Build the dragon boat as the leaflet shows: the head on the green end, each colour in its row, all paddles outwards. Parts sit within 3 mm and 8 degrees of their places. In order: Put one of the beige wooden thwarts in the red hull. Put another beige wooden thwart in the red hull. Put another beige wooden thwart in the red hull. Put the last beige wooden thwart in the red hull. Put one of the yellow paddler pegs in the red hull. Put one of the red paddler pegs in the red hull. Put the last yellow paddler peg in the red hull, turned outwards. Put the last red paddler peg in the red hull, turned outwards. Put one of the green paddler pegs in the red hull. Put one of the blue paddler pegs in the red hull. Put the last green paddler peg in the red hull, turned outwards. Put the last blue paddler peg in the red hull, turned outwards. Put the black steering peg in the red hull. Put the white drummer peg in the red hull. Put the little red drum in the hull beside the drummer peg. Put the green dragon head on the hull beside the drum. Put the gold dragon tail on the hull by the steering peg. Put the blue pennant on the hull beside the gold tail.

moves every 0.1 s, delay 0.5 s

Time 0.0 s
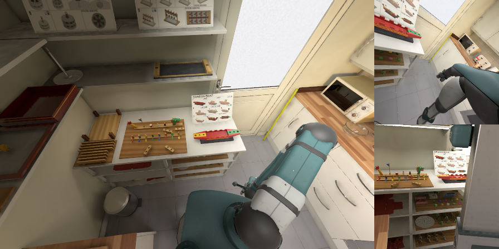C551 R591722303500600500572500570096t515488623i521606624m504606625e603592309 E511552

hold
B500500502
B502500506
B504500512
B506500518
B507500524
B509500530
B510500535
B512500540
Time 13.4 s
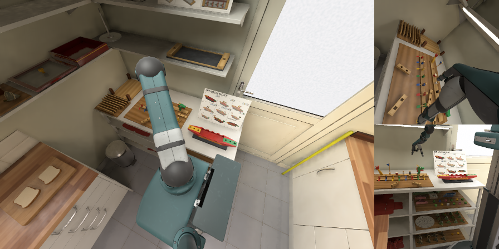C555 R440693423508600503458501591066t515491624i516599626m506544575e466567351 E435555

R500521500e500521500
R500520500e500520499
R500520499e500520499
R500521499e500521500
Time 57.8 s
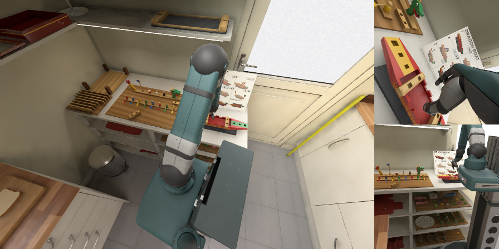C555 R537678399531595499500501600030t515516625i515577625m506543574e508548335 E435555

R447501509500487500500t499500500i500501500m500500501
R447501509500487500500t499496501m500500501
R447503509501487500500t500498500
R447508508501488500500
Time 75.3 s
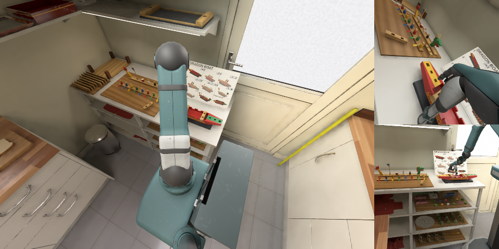C555 R487683406502600504500496600068t515490624i515603625m507543575e490549341 E435555

R551501478501520505500
R547501479501519504500
R540500482501516504500
R533500486500513503500
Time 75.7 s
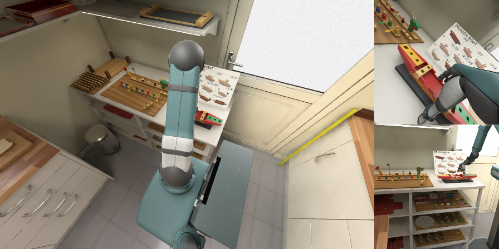C555 R508682397494600505530497595068t515490624i515603625m507543575e501548337 E435555

R523500490500509502500
R515500493500505501500
R508500496500502500500
hold
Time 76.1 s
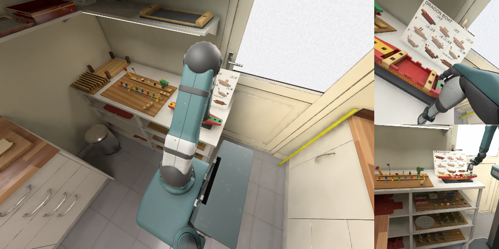C555 R527683388488599510557499582068t515490624i515603625m507543575e510547333 E435555

hold
hold
hold
B504500500
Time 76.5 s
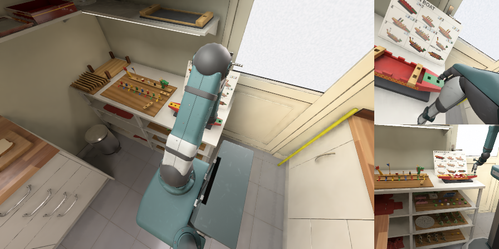C555 R535682384486598511566501575068t515490624i515603625m507543575e513547331 E435555

B511500500
B519500500
B527500500
B535500499
B542500499
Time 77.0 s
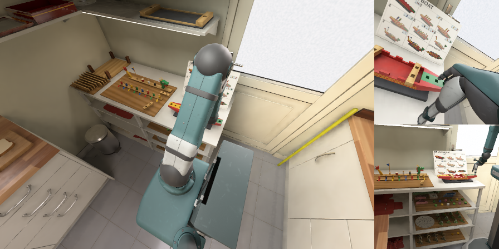C555 R535682384487598511567500575068t515490624i515603625m507543575e513547331 E435555

B548500499
B553500499
B559500499
B563500499
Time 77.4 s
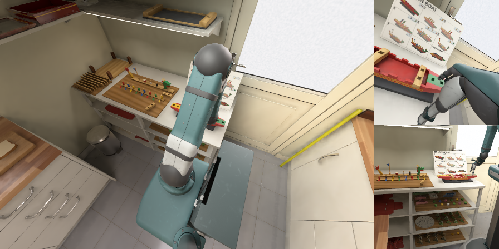C555 R535682384487598511567500575068t515490624i515603625m507543575e511547332 E435555

B566500499
B568500499
B570500499
B571500499
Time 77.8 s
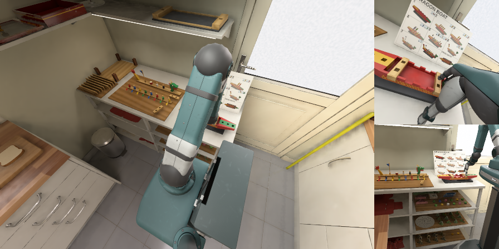C555 R535682384487598511567500575068t515490624i515603625m507543575e510547333 E435555

B571500499
B570500499
B568500499
B564500499
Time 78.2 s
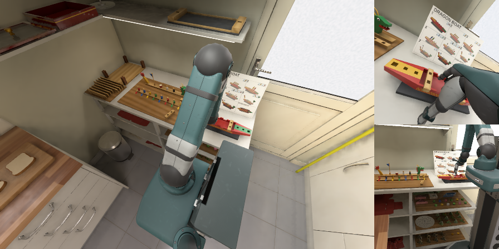C555 R535682384487598511567500575068t515490624i515603625m507543575e510547333 E435555

B560500499
B555500499
B550500499
B544500499
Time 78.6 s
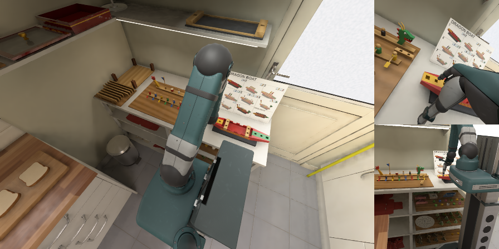C555 R536683384487598511567500575068t515490624i515603625m507543575e510547333 E435555

B538500499
B530500499
B522500500
B515500500
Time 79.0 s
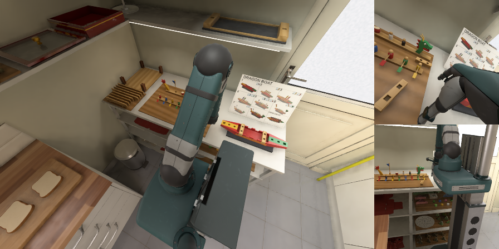C555 R536683384487598511567500575068t515490624i515603625m507543575e512547332 E435555

hold
hold
hold
hold
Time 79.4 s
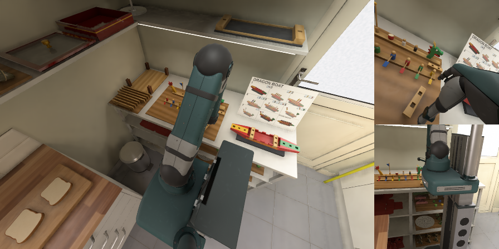C555 R536683384487599511567500575068t515490624i515603625m507543575e513547331 E435555

hold
hold
hold
R501509500t500497499i500503499
